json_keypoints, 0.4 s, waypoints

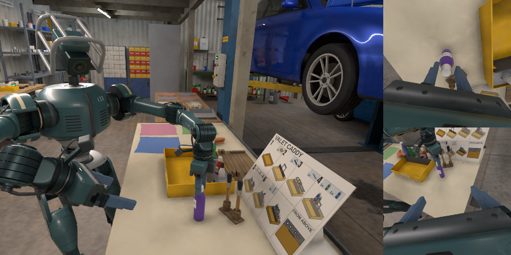R 612 -188 271, 14 81 -58, 99 -16 0, 110. L 618 133 129, -1 -1 -100, -30 95 0, 38. Base. Camera 1032 -444 588, -60 74 -31, 77 64 4
{"right": {"points": [595.9, -284.8, 340.0, 548.1, -177.4, 270.6, 676.4, -198.9, 271.0]}, "left": {"points": [618.9, 133.4, 249.2, 608.9, 160.5, 129.2, 626.6, 105.1, 129.3]}, "base": [0.0, 0.0, 0.000]}

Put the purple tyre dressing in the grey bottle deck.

{"right": {"points": [596.2, -284.4, 340.3, 548.5, -177.1, 270.9, 676.7, -198.5, 271.3]}, "left": {"points": [618.2, 133.3, 249.5, 609.7, 157.1, 129.5, 625.0, 108.3, 129.6]}, "base": [0.1, 0.0, 0.000]}
